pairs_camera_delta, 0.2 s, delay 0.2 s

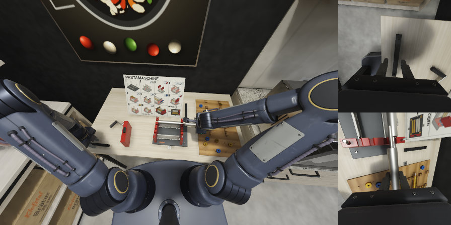R 174 75 700, 4 18 98, 7 -98 18, 24. L -471 195 716, 0 58 82, 10 -81 57, 36. Base. Head -3 55. Camera 1595, 0 -57 -82

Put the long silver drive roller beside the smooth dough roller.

R: position x=-95 y=-16 z=-14 rotation rx=+13.7 ry=+0.8 rz=+0.0 grip=-24 | L: position x=+0 y=+0 z=+0 rotation rx=+0.0 ry=+0.0 rz=+0.0 | base forward=+0 left=+0 turn_left=+0.0 | head pan=+0.1 tilt=+0.0
